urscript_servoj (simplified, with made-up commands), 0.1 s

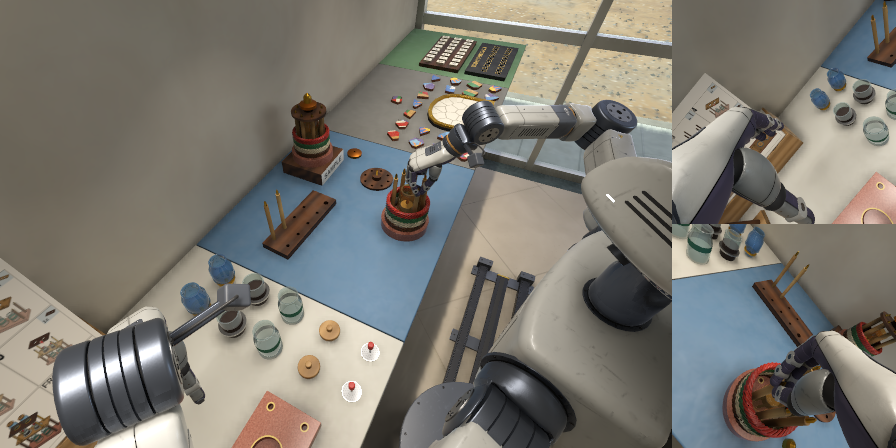R joints 104 64 -88 123 89 -64 24, 479 -179 175, 1 1 -100, 78 62 1, 0, tips 15 41 124, 23 51 125, 6 47 122, -10 41 60, -21 40 54. L joints 8 94 36 105 95 -96 18, 408 471 330, 0 0 -100, -100 0 0, 96, tips 15 12 123, 21 -106 124, 4 -106 125, -13 -107 122, -28 -104 102. Torso joints 574. Base. Camera 122 426 792, 51 -44 -74, -68 -73 -3
right: servoj([1.8133, 1.1128, -1.5396, 2.1416, 1.5472, -1.1112, 0.4139])
right: rq_move(255)
right: set_thumb([0.015, 0.041, 0.124])
right: set_index([0.023, 0.051, 0.125])
right: set_middle([0.006, 0.047, 0.122])
right: set_ring([-0.010, 0.041, 0.060])
right: set_little([-0.021, 0.040, 0.054])
left: servoj([0.1358, 1.6352, 0.6364, 1.8402, 1.6589, -1.6767, 0.3087])
left: rq_move(0)
left: set_thumb([0.015, 0.012, 0.123])
left: set_index([0.021, -0.106, 0.124])
left: set_middle([0.004, -0.106, 0.125])
left: set_ring([-0.013, -0.107, 0.122])
left: set_little([-0.028, -0.104, 0.102])
set_torso([0.574])
set_base([0.000, 0.000, 0.0000])

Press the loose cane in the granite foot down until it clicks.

right: servoj([1.7982, 1.1078, -1.5517, 2.1352, 1.5369, -1.1043, 0.4088])
right: rq_move(254)
right: set_thumb([0.016, 0.048, 0.122])
right: set_index([0.023, 0.050, 0.124])
right: set_middle([0.006, 0.049, 0.124])
right: set_ring([-0.010, 0.041, 0.059])
right: set_little([-0.021, 0.040, 0.053])
left: servoj([0.1267, 1.6483, 0.6308, 1.8327, 1.6653, -1.6626, 0.3078])
set_torso([0.573])
set_base([0.000, 0.000, 0.0003])
